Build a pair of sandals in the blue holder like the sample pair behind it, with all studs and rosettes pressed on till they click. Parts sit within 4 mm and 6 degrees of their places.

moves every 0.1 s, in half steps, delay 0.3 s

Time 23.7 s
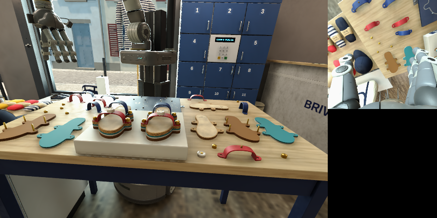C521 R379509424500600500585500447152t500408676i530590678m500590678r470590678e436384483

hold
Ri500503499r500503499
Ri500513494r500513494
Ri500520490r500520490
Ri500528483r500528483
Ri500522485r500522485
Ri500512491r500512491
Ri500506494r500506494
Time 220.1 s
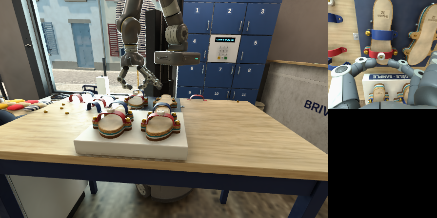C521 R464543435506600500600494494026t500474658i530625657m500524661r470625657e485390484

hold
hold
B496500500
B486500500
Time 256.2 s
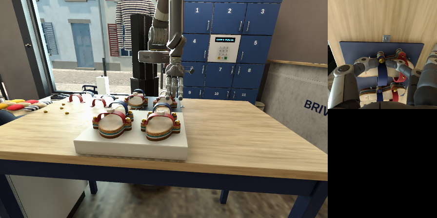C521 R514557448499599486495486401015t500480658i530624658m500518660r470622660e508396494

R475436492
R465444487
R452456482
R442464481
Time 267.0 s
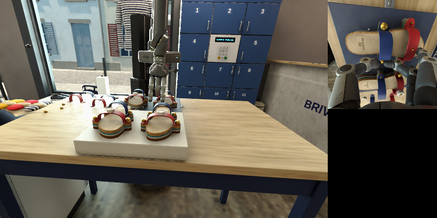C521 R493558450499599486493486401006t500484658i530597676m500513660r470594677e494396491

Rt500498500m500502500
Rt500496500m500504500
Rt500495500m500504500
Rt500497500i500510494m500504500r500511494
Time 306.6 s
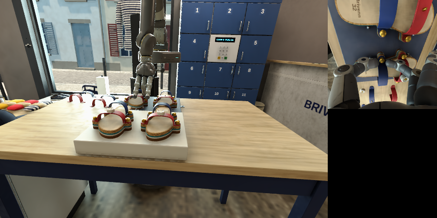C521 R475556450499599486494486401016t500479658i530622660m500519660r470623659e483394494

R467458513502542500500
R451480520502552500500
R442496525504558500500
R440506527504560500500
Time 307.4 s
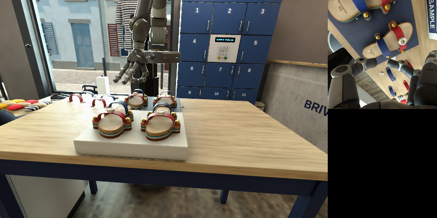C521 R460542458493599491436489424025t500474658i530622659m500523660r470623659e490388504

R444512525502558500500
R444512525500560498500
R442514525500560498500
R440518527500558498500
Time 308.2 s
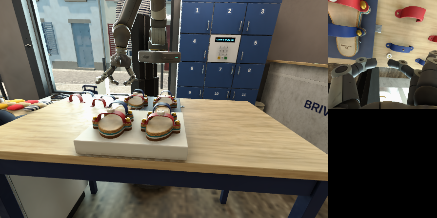C521 R434549469492600500400492506026t500474658i530622659m500523660r470623659e483396491

R494540504
R500522500
hold
R502500500
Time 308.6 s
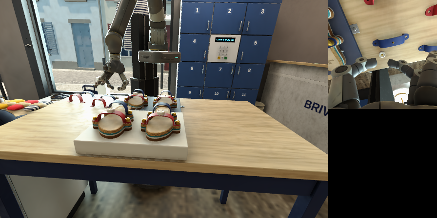C521 R427559472493600502406493532026t500474658i530622659m500523660r470623659e476403483

hold
hold
hold
hold
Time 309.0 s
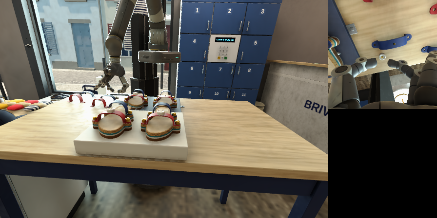C521 R428560472493600502405493531026t500474658i530622659m500523660r470623659e475403483

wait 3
R498514504
R497528508
R497534508
R496530506
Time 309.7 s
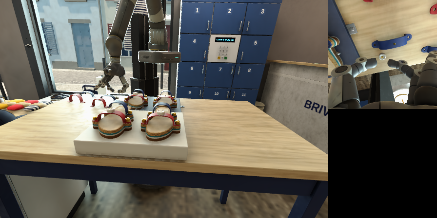C521 R427562472493600502405493531026t500474658i530622659m500523660r470623659e474404483

R498520502
R500512500
R500506500
hold
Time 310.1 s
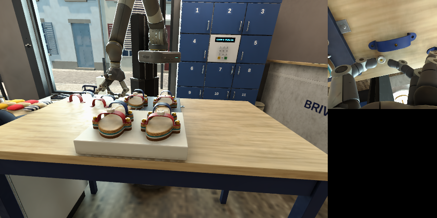C521 R427568474493600502405493531026t500474658i530622659m500523660r470623659e467407480

hold
Rt500505500i500502498m500496500r500502498
Rt500506500m500495500
Rm500495500
Rt500504500m500495500
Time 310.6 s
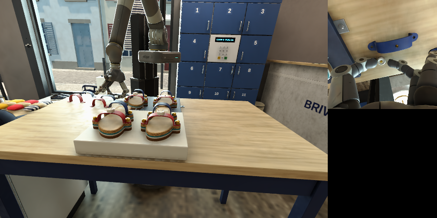C521 R427569474493600502405493531025t500474658i530622659m500523660r470623659e466408480

Rt500503500m500495500
Rt500499499m500497498r500502498
Rt500501498i500500499m500493496r500499500
Rt500504497i500496503m500490494r500495504
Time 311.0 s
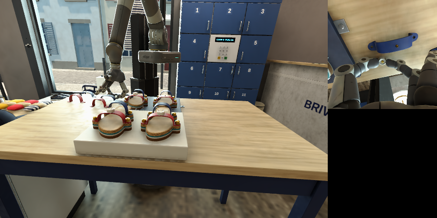C521 R427569474493600502405493531016t500479658i530621660m500519661r470622659e467408480

Rt500505497i500493506m500491495r500493506
Rt500507497i500494505m500490495r500494505
Ri500495503r500495503
Ri500496503r500495503
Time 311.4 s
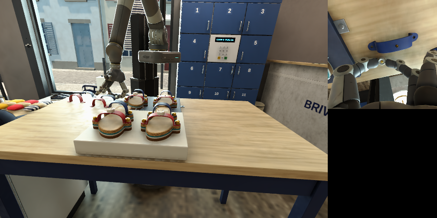C521 R427569474493600502405493531016t500478658i530616665m500518660r470616665e466408480

Ri500498502
hold
R500492500
R502482500i500498501r500505497
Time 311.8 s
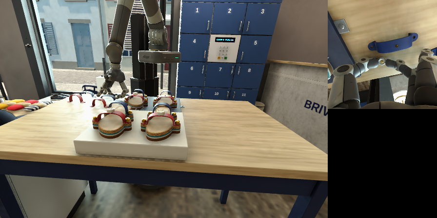C521 R427569474493600502405493531016t500479658i530607671m500518660r470605672e466408480

R508466499i500496502
R518452499500498500500
R538450495500494500500i500496502
R558454493502494500500i500495502
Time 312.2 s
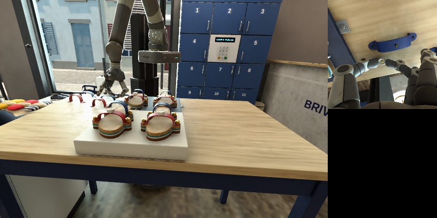C521 R427566474493600502405493531016t500479658i530607671m500518660r470604673e471405482

R575462490502494500500
R591472487502494500500i500495502m500490496
R597478482500492500500i500495502
R597478478500492500500
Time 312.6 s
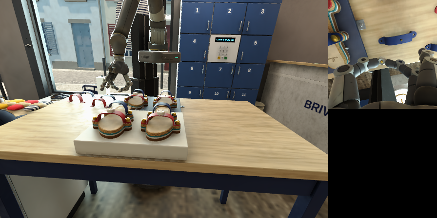C521 R437555472493600502404493528015t500479658i530601674m500517660r470608671e486397489

R596480472502492498500
R595480464500490498500
R591480455500490500500
R586480449500492500500
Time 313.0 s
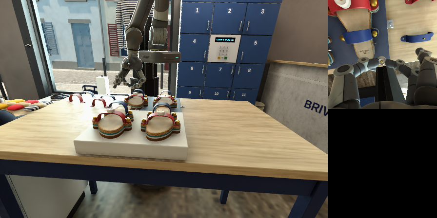C521 R458550468493600501403493522015t500479658i530596676m500517661r470608670e504394496

R582480443500492500500
R577480438500492498500
R575480432500492498500
R571484430500492500500
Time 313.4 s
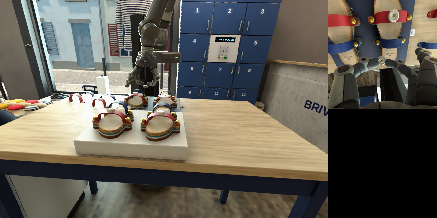C521 R478545458492600501402492516015t500479658i530595676m500517661r470608670e518394502

R565488433500492500500
R556496441500494498500
R535508459500496498500
R516516479
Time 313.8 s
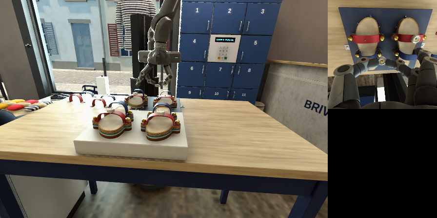C521 R495541443492600501401492510015t500479658i530595676m500517661r470608670e528399502

R507512493
hold
hold
hold
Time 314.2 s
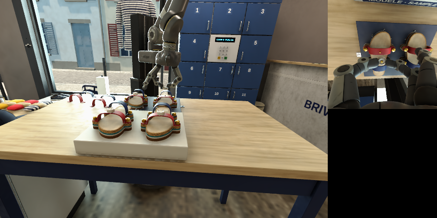C521 R502543435493600501401493507015t500479658i530595676m500517661r470608670e531403498

hold
hold
hold
hold
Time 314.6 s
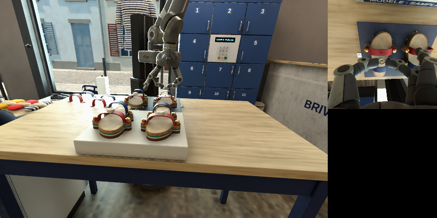C521 R502543435493600501401493507015t500479658i530595676m500517661r470608670e531402498

hold
R500516494
R501532488
R499532490
R500520496
R500512500
R500510500
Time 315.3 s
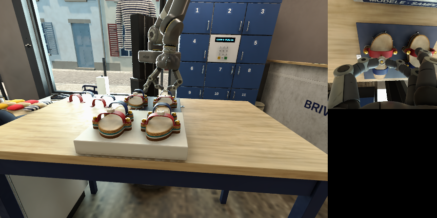C521 R502548434493600501401493507015t500479658i530595676m500517661r470608670e531406494

hold
R500502500
hold
hold
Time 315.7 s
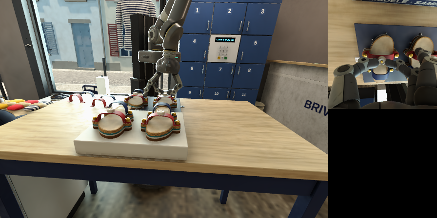C521 R502551433493600501401493507015t500479658i530595676m500517661r470608670e532407493

Rt500505497m500492496
Rt500502499m500497499
Rt500499500m500501500
Rt500498500m500502500
Rt500496500m500504500
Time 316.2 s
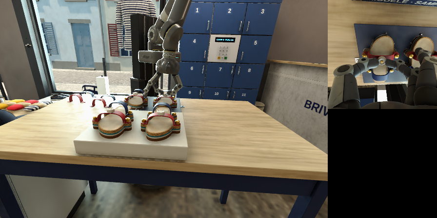C521 R502551433493600501401493507015t500479658i530595676m500517661r470608670e532407493

Rt500495500i500508496m500506500r500505497
Rt500497500i500518490r500511492
Ri500520488
Ri500519487r500507495
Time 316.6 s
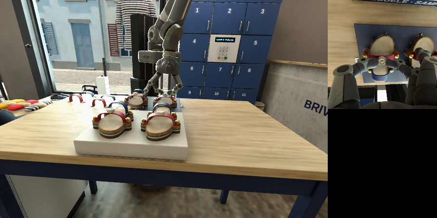C521 R502551433493600501401493507020t500477658i530595676m500520661r470608670e532407493

Ri500512491m500500499r500505495
Ri500508494r500506495
Ri500505496r500507494
hold
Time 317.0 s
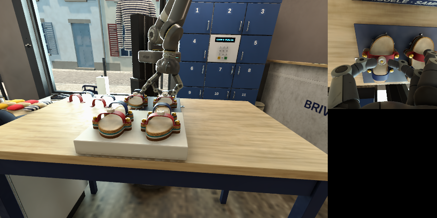C521 R502551433493600501401493507026t500474658i530617663m500524661r470617663e532407493

hold
R498484500500496500500t500492500i500501499m500509500
R494468500500492500500t500487504m500517509
R478464504500482500500t500482514m500518516
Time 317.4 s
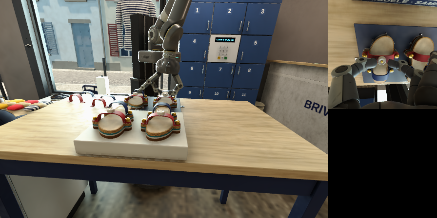C521 R502551433493600501401493507026t500474658i530624658m500523660r470624657e532407493

R460470505500474502500t500480517m500520516
R452478504500470502500
R452484506500468502500
R454488506500468502500
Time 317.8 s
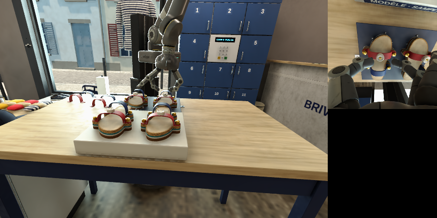C521 R499544434493600500400493497057t500460666i530624657m500541672r470625657e527402496

R456488505500468502500
R456490505500470502500t500500499
R456492505498470502500
R456494505498468502500
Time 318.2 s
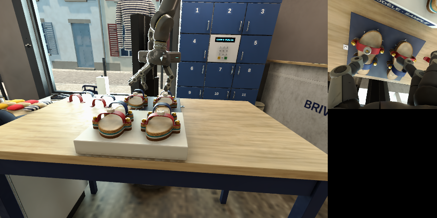C521 R488541435492600498404491473079t500448677i530624657m500551678r470625657e518397497

R456492503498468502500
R458494505500468502500
R458494507500470502500
R456496505498470502500
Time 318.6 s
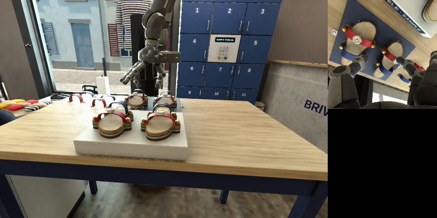C521 R478539436491599494414489450079t500448676i530624657m500551678r470625657e510394497

R454496504498468502500
R456498505498468502500
R456498505498470500500
R452500506498470500500
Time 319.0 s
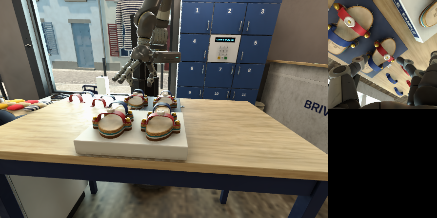C521 R469538437491599491429488430079t500448676i530624657m500551678r470625657e501392498

R450504506500470502500
R452512506498470502500
R456520505498470500500
R468528505498476500500
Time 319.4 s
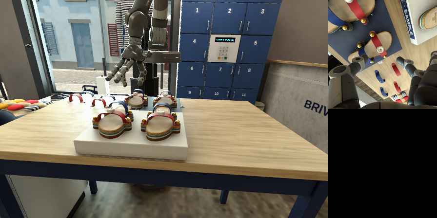C521 R458538438493599488448486415079t500448676i530624657m500551678r470625657e491391498

R482532501498484500500
R496522500500492500500
hold
hold
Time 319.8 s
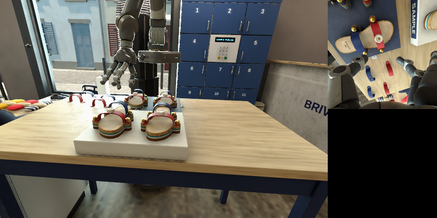C521 R450543439495599486467485407079t500448676i530624657m500551678r470625657e481393495

hold
R500500500
hold
hold
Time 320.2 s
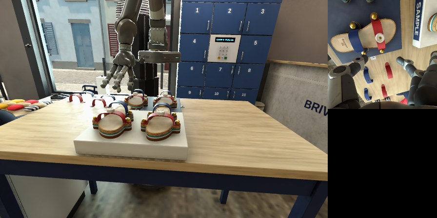C521 R450545439495599486469485406079t500448676i530624657m500551678r470625657e480393495

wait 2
R498510500
R498518500
R498522498
R500520500
R500518500
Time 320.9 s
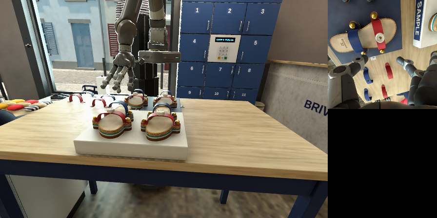C521 R450547439495599486469485406079t500448676i530624657m500551678r470625657e479394493

R500516500
R500516498
R500522498
R500522498
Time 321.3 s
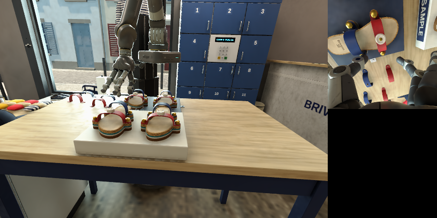C521 R450551439495599486469486406079t500448676i530624657m500551678r470625657e478396490

R500524498t500498501
R500524498494500502500t500497501
R500522498t500497502
Rt500496502
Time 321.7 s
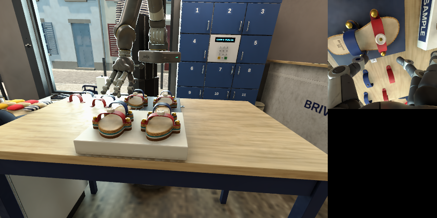C521 R449551439496599489468488406078t500449675i530624657m500551678r470625657e478398489

hold
Rt500496502
R500514500
R502504500t500495502
R502498502t500495502
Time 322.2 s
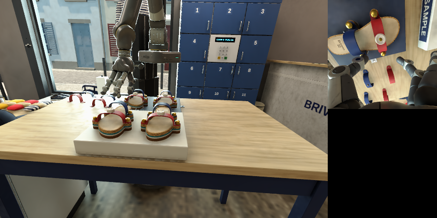C521 R449551439497599490468489406078t500449675i530624657m500551678r470625657e478398488

R500492502
R502484498494498502500
R501478486496492500500t500499500
R501484466498484500500t500502499
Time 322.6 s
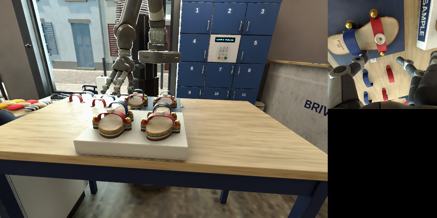C521 R449550439496599487469487406082t500446677i530624657m500551678r470625657e478397490

R500492446500476500500t500503499
R499500440500474500500
R500506446500476500500
R501512464498482500500
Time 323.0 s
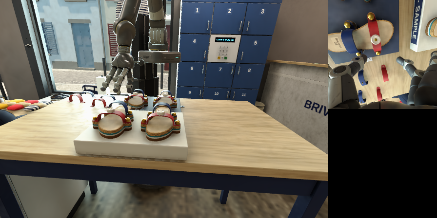C521 R450547432497599486480485403081t500446677i530624657m500551678r470625657e478397490

R500516480498490500500
R499516492
R500518498
R500516498
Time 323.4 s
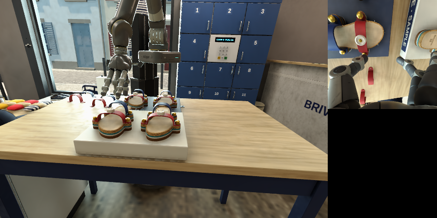C521 R450549423499599485494485401080t500447676i530624657m500551678r470625657e475401486

R500522498
R500524498
R500526500
hold
